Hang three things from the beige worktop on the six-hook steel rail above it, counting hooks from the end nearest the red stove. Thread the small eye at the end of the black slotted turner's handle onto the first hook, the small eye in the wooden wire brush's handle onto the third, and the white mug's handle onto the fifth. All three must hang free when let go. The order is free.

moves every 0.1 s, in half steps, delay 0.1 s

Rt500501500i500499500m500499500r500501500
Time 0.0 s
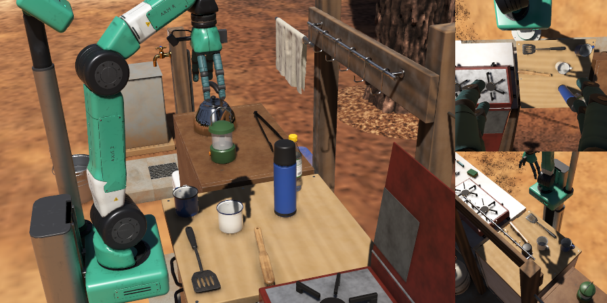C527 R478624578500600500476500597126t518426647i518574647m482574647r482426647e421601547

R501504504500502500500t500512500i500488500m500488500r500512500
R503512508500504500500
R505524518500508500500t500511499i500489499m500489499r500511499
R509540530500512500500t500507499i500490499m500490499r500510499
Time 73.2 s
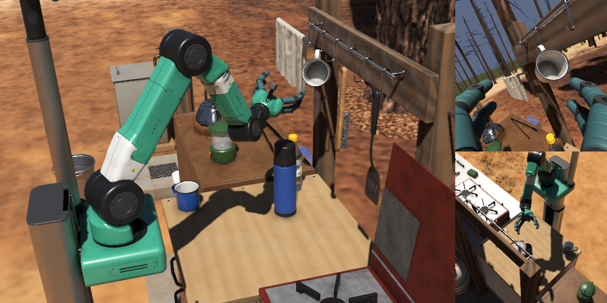C527 R529657656548486587584537460110t519437646i518563647m482563647r482438646e465603578

R494500499
hold
hold
hold
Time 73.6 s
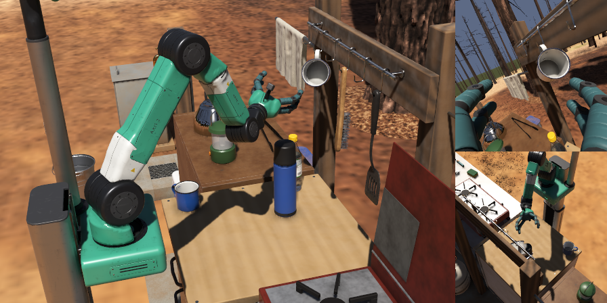C527 R528657656548486587584538460110t519437646i518563647m482563647r482438646e465602578

hold
hold
hold
hold
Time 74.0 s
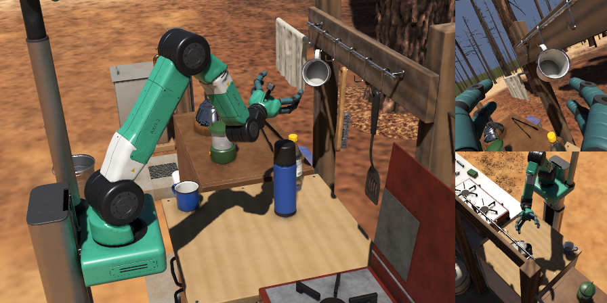C527 R528657656548486587584538460110t519437646i518563647m482563647r482438646e465602578

hold
hold
hold
hold
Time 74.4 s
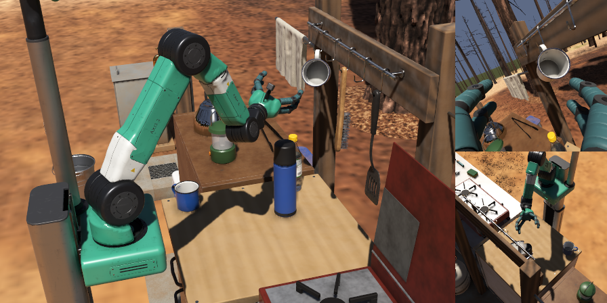C527 R528657656548486587584538460110t519437646i518563647m482563647r482438646e465602578

done
